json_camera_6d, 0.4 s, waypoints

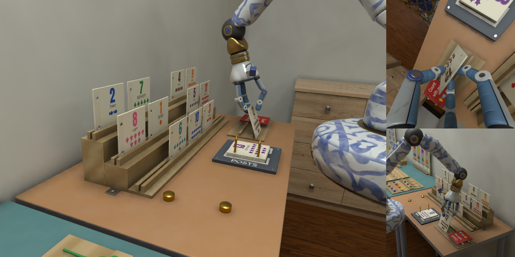R 191 -68 898, 26 95 16, -89 17 41, 22, tips 0 -20 146, 16 9 147, -16 9 146. Base. Camera 301, 5 -95 -31
{"arm": {"position": [0.191, -0.068, 0.898], "rotation": [-0.365, 0.253, -0.896, -0.895, 0.170, 0.413], "gripper": 0.022, "thumb": [0.000, -0.020, 0.146], "index": [0.016, 0.009, 0.147], "middle": [-0.016, 0.009, 0.146]}, "base": [0.000, 0.000, 0.000]}

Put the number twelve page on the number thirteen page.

{"arm": {"position": [0.173, -0.053, 0.910], "rotation": [-0.367, 0.280, -0.887, -0.891, 0.168, 0.421], "gripper": 0.033, "thumb": [0.000, -0.025, 0.146], "index": [0.022, 0.012, 0.147], "middle": [-0.022, 0.013, 0.146]}, "base": [0.000, 0.000, 0.000]}
